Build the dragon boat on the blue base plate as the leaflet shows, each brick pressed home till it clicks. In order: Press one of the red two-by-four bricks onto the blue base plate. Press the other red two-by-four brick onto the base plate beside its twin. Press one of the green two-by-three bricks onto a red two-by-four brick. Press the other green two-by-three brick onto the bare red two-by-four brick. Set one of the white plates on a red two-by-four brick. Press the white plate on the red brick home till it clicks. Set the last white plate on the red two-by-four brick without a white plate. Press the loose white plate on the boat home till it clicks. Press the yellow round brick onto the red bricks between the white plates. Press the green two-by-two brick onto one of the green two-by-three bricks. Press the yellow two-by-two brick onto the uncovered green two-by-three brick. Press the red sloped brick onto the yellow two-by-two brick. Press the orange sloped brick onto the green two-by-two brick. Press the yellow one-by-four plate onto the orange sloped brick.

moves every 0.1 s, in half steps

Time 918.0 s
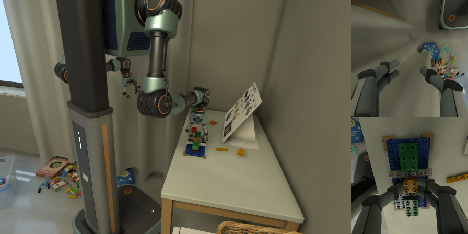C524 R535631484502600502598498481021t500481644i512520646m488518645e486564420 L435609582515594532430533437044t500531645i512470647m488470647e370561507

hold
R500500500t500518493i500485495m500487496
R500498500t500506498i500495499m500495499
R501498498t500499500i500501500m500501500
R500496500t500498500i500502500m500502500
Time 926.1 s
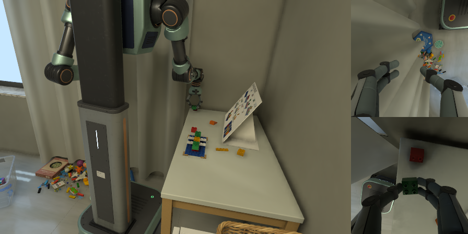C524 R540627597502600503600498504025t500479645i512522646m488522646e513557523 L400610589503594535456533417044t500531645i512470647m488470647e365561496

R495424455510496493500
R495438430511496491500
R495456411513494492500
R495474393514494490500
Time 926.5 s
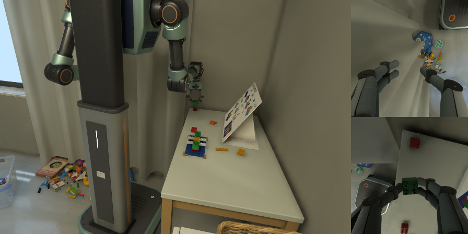C524 R539615582507599513599492506025t500479645i512522646m488522646e508565504 L400610589504594535456533417044t500531645i512470647m488470647e365561496

R495490386514494490500
R495498386514494490500
R495500383513494489500
R494498388513496489500
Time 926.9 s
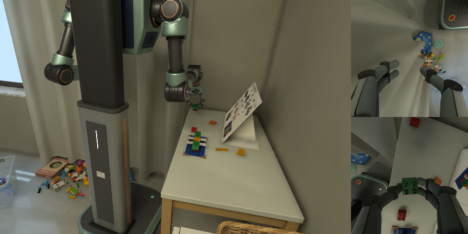C524 R538615559514596523598483509025t500479645i512522646m488522646e506568474 L400609589503594535456533417044t500531645i512470647m488470647e365561496

R494492398511496491500
R495486421507496493500
R497488449505498496500
R498494479
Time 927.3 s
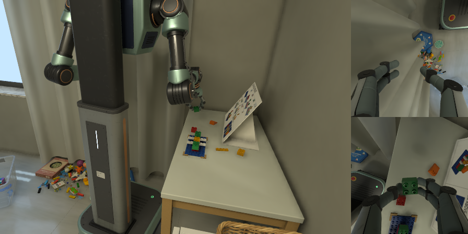C524 R537613545518594528597478510025t500479645i512522646m488522646e509562451 L400609588503594535456533417044t500531645i512470647m488470647e365561496

hold
hold
hold
hold
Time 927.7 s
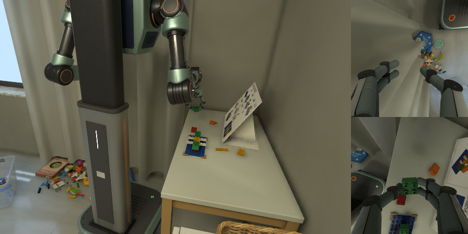C524 R537612544518594528597479510025t500479645i512522646m488522646e509561450 L400609589503594535456533417044t500531645i512470647m488470647e365561496

hold
B496500492
B489500477
R500498497 B482501459
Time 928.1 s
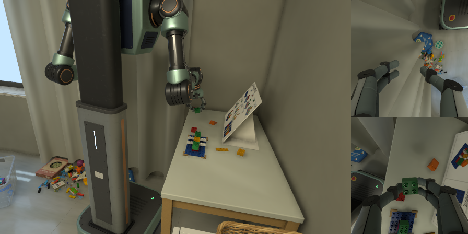C524 R539613538519594527598479506025t500479645i512522646m488522646e507561447 L404610588505594535452533419044t500531645i512470647m488470647e365561496

B476502445
B471502436
B468502432
B470502434
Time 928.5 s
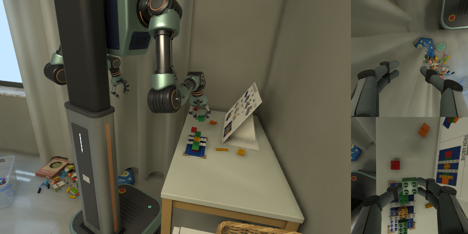C524 R541612506524594524597479487025t500479645i512522646m488522646e494561424 L418609581511594534438533429044t500531645i512470647m488470647e362561499

B474502441
Rt500523490i500479492m500479492 B479502453
B486501467
B494500484
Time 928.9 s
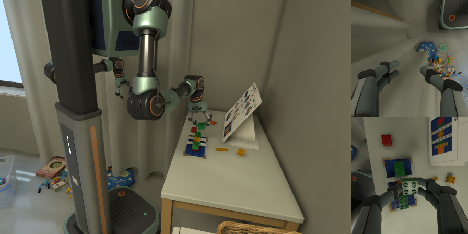C524 R539612485527594521595478475025t500479645i512522646m488522646e481561408 L426609575516593532429533437044t500531645i512470647m488470647e361561501

hold
hold
hold
hold
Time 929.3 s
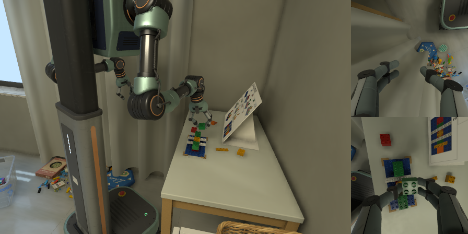C524 R540613486527594520595479475025t500479645i512522646m488522646e480561408 L427610576515594532429533437044t500531645i512470647m488470647e361561501

hold
R491502481497500505500
R485504465491498509500
R479504443486496517500
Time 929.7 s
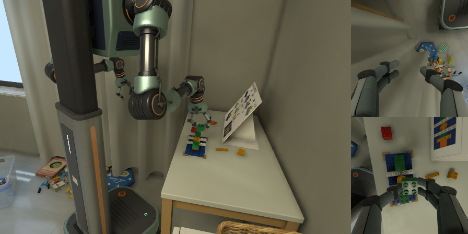C524 R537613481523596517596482477025t500479645i512522646m488522646e482560405 L426609575516594532429533437044t500531645i512470647m488470647e361561501

R473506431482496522500
R474522433479496527500
R481538450478496528500
R490542473484498523500
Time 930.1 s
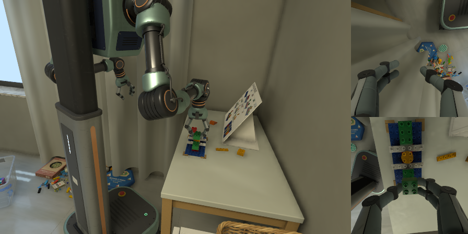C524 R532619468504600502598497482025t500479645i512522646m488522646e491555398 L426609575516594532429533437044t500531645i512470647m488470647e361561501

R496538492492498511500
R498524499
hold
hold
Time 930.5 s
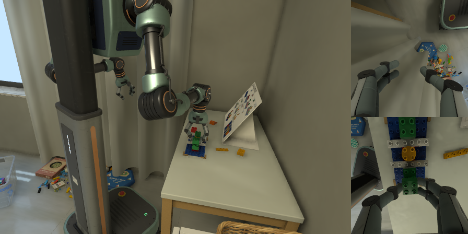C524 R532623468501600500598499482025t500479645i512522646m488522646e490557400 L426609575516594532429533437044t500531645i512470647m488470647e361561501

hold
hold
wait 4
R499500502
hold
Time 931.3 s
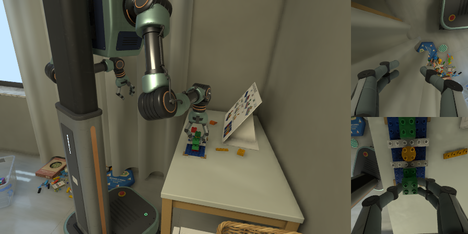C524 R532623468501600501598499482025t500479645i512522646m488522646e490557401 L426609575516594532429533437044t500531645i512470647m488470647e361561501

hold
R500498500
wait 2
R500504500498502499500
R502510501
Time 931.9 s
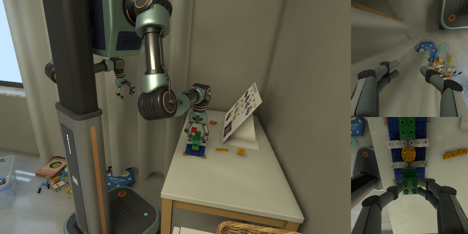C524 R532624468501600500598499482025t500479645i512522646m488522646e490557401 L426609575516594532429533437044t500531645i512470647m488470647e361561501

R499510502
R500508500
R501504498
R504502498
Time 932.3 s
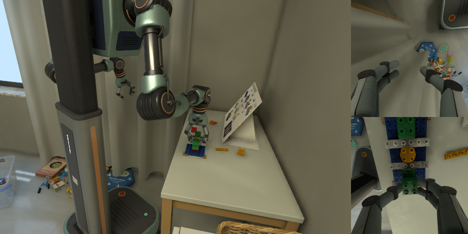C524 R533626469501600500598499481025t500479645i512522646m488522646e489558402 L426609575516594532429533437044t500531645i512470647m488470647e361561501

R500500497
R495500497
R493500500
R493500503
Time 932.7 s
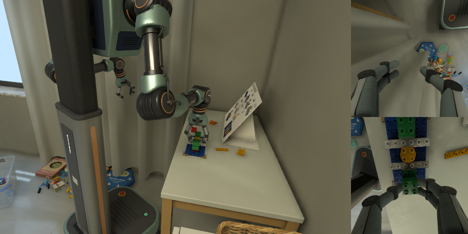C524 R532626468501600500598499481025t500479645i512522646m488522646e489558402 L426609575515594532429533437044t500531645i512470647m488470647e361561501

R498500506
R501500506
R503500502
R503500500
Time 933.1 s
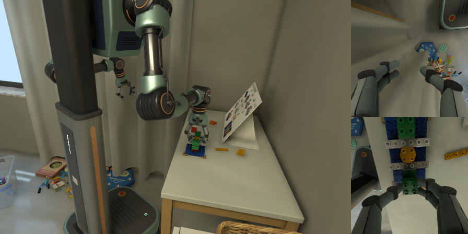C524 R533626469501600500598499481025t500479645i512522646m488522646e489559403 L426609575516594532429533437044t500531645i512470647m488470647e361561501

R501502498
R497506498
hold
hold
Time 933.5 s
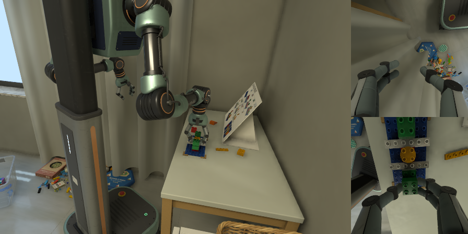C524 R533626469502600500598498481025t500479645i512522646m488522646e489558403 L426609575516594532429533437044t500531645i512470647m488470647e361561501

R498512499
R499518502
R499522502
R499524502t500525489i500481493m500480493
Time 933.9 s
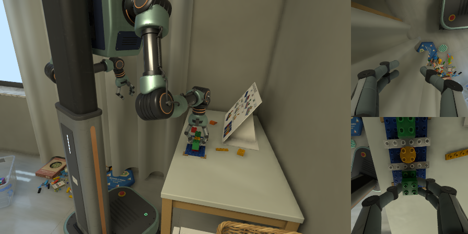C524 R533627469502600500598498481025t500479645i512522646m488522646e488559404 L426609575516593532429533437044t500531645i512470647m488470647e361561501

R499524502499500502500
hold
R500518500
R500512500
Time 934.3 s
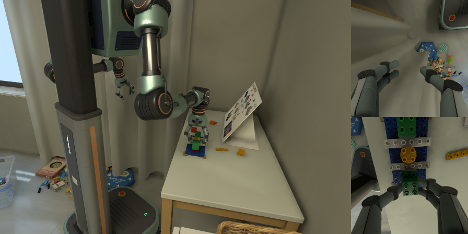C524 R532627469502600500598498482025t500480644i512522645m488522646e488559404 L426609575516593532429533437044t500531645i512470647m488470647e361561501

R500506500
R500504500
R500502500
hold
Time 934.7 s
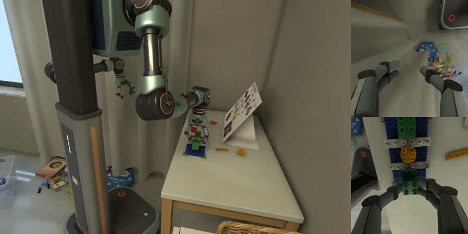C524 R532627469501600499598499481025t500480644i512522646m488522646e488559404 L426609575516594532429533437044t500531645i512470647m488470647e361561501

hold
R500500500t500513495i500490497m500490497
R500498500t500500499i500499500m500499500
R500498500t500499500i500501500m500501500
R498494499t500498500i500503500m500503500
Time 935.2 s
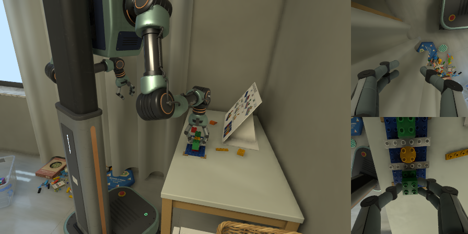C524 R533627469501600499598499481029t500477645i512524646m488524646e488559403 L426609575515594532429533437044t500531645i512470647m488470647e361561501

R498480499500498500500t500497500i500504500m500504500
R500464500501492498500t500491500i500508500m500508500
R507456500502476497500t500484500i500514500m500513500
R516460499503460492500i500511500
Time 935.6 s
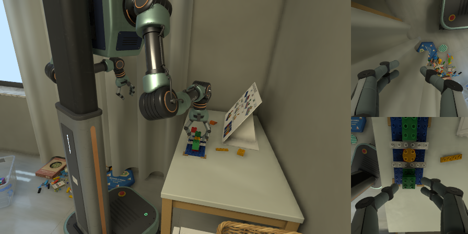C524 R533621469502600500599498489046t500469645i512532646m488531646e491557401 L426609575516594532429533437044t500531645i512470647m488470647e361561501

R527466500504450488500t500491500
R534474500503450485500
R537480499503450482500t500499501i500502501
R537486499502448480500
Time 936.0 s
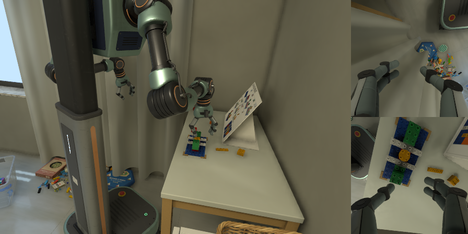C524 R541615469513599506594485529061t500460645i512539646m488538646e498552395 L427609575516594532429533437044t500531645i512470647m488470647e361561501

R539488501499448477500
R539490501496452478500
R540494499493452478500
R540496499492450480500
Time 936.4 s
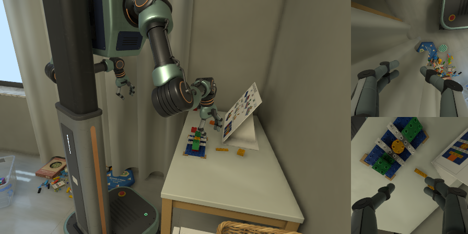C524 R550613469526596510575474561061t500460646i512540647m488538646e501548392 L426609575516594532429533437044t500531645i512470647m488470647e361561501

R540496499488450482500
R540498499487450484500
R540498502485450487500
R540498502483450490500
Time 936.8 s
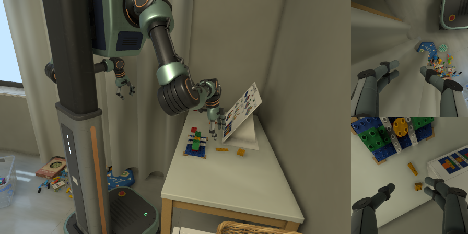C524 R559613469532594511544475586061t500460646i512540647m488538646e506546391 L426609575516594532429533437044t500531645i512470647m488470647e361561501

R540500502481450492500
R542502500481448492500
R542502500481448492500
R542504500482448494500
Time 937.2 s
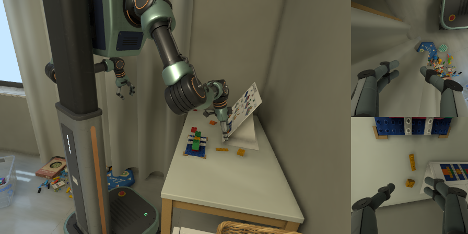C524 R568614469533594511508486599061t500460646i512540647m488538646e510546394 L427609575515594532429533437044t500531645i512470647m488470647e361561501

R543504501481448499500
R542506500482450504500
R542508500483450507500
R540510502484448508500
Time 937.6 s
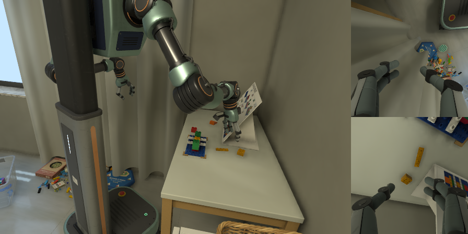C524 R577616469526596510472498596061t500460646i512540647m488538646e517546399 L427609575515594532429533437044t500531645i512470647m488470647e361561501

R540512502486448510500
R540514502489448512500
R539518501491446513500
R536524501492446511500
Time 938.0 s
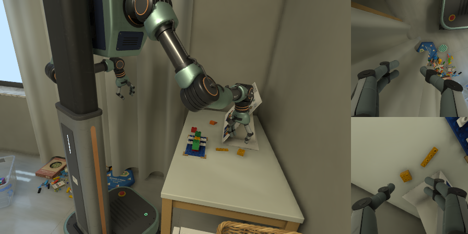C524 R585619470513599510438501579061t500460646i512540647m488538646e522548407 L427609575515594532429533437044t500531645i512470647m488470647e361561501

R532530500494448508500
R524536500497450505500
R514536498499460502500
R503532500500474500500
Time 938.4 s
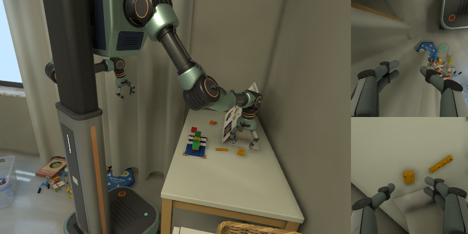C524 R590627470506599511417499555061t500460646i512540647m488538646e525551416 L427609575515594532429533437044t500531645i512470647m488470647e361561501

R498518499498486499500
hold
hold
hold
hold
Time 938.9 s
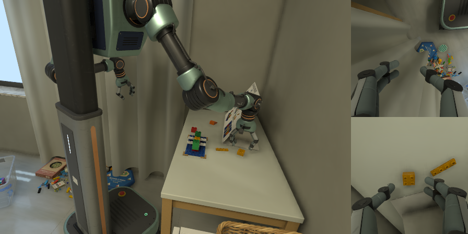C524 R590629470506599510414500552061t500460646i512540647m488538646e524552418 L427609575515594532429533437044t500531645i512470647m488470647e361561501

R503514500501502498500t500505500i500495500m500495501
R504530501
R502538501500502500500t500505500i500495500m500495500
R499536502t500505500i500495500m500495500
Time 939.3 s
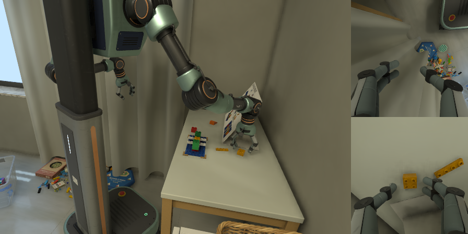C524 R591635470506599511415500553053t500465646i512535647m488534647e524553421 L427609575515594532429533437044t500531645i512470647m488470647e361561501

R497522500t500505500i500495500m500495500
Rt500505500i500494500m500495500
Rt500506500i500494500m500495500
Rt500506500i500494500m500495500
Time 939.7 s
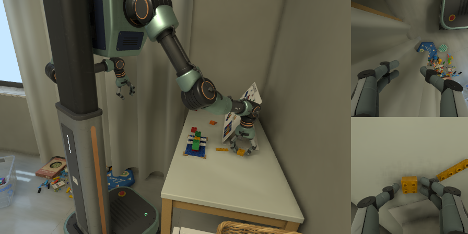C524 R591638470506599510415500553041t500471646i512529647m488528647e524554423 L427609575515594532429533437044t500531645i512470647m488470647e361561501

Rt500506500i500494500m500495500
Rt500506500i500494500m500495500
Rt500506500i500494500m500495500
Rt500501500i500494500m500494500
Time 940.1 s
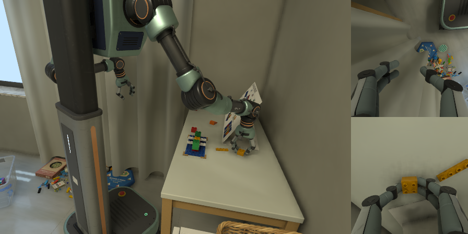C524 R591638470506599510415500553029t500477646i512523647m488523647e524554423 L427609575515594532429533437044t500531645i512470647m488470647e361561501

Rt500506498i500495499m500496499
Rt500516494i500489496m500489496
Rt500526488i500483492m500483493
Rt500527488i500481492m500481493
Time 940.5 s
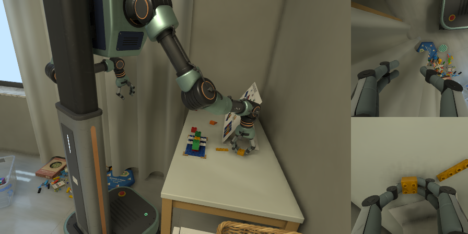C524 R591638470506599510415500553026t500479645i512522646m488522647e524554423 L427609575515594532429533437044t500531645i512470647m488470647e361561501

Ri500480492
Rm500480493
R498494499
R498476499
R494452501500498497500
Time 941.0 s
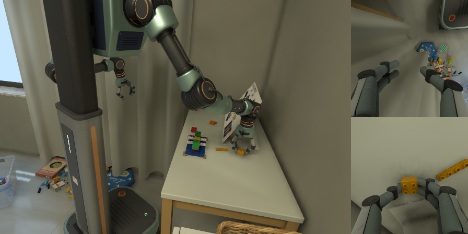C524 R591636470506599510415500553025t500479645i512522646m488522647e524554422 L427609575515594532429533437044t500531645i512470647m488470647e361561501

R481430509499494487500
R460418518499490477500
R435426533502488470500
R417440541503486465500
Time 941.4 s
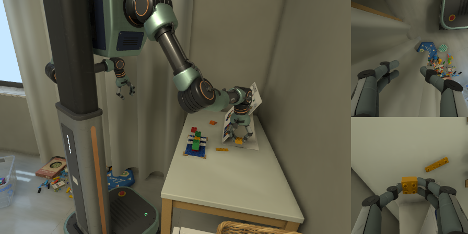C524 R584621474520597511413513548025t500479645i512522646m488522647e519552410 L427609575515594532429533437044t500531645i512470647m488470647e361561501

R405452550504484473500
R403462554504482483500
R406476553504482498500
R406486553500482510500
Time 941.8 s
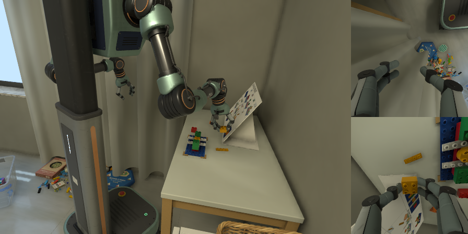C524 R564613485531594517410523537025t500479645i512522646m488522647e503558408 L426609575515594532429533437044t500531645i512470647m488470647e361561501

R406494553497482522500
R407504554494482530500
R414522552491482533500
R426536546489484529500
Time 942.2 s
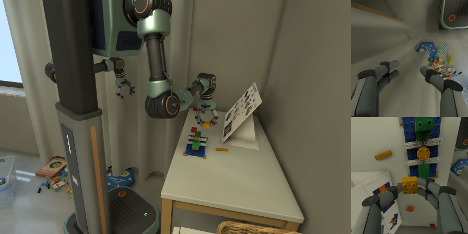C524 R545615496511598515403507525025t500479645i512522646m488522647e492566423 L426609575515594532429533437044t500531645i512470647m488470647e361561501

R450546529492488519500
R477546511497492508500
R496528499
R500510497
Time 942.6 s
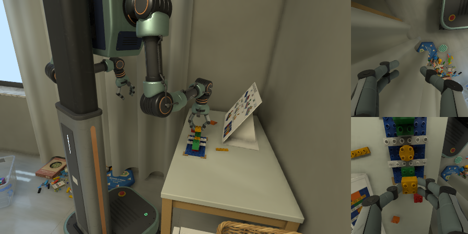C524 R538623500502599512402499518025t500479645i512522646m488522647e487568431 L426609576516594532429533437044t500531645i512470647m488470647e361561501

hold
hold
hold
hold
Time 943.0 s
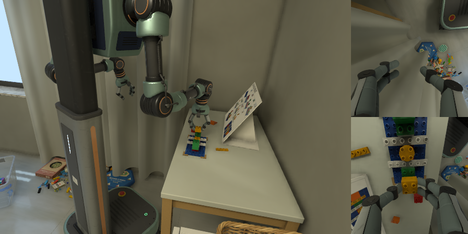C524 R538624500502599512402499518025t500479645i512522646m488522647e487568431 L426609575516594532429533437044t500531645i512470647m488470647e361561501

hold
R503504500
R503508502502500501500
R502510501
R500508500
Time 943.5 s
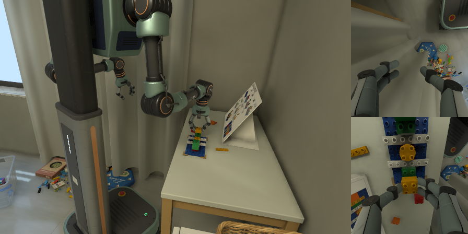C524 R539625500501599513402499518025t500479645i512522646m488522647e488568431 L426609575516594532429533437044t500531645i512470647m488470647e361561501

R501504498
R503500500
R502500501
R498500503
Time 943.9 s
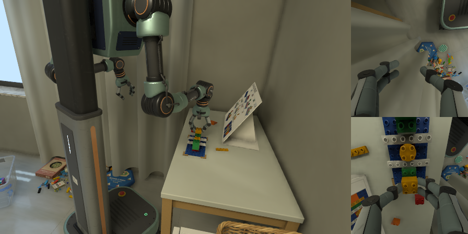C524 R539626500501599513402499518025t500479645i512522646m488522647e488568431 L426609575516594532429533437044t500531645i512470647m488470647e361561501

R493498503
R493498500
R496500495
R500500493
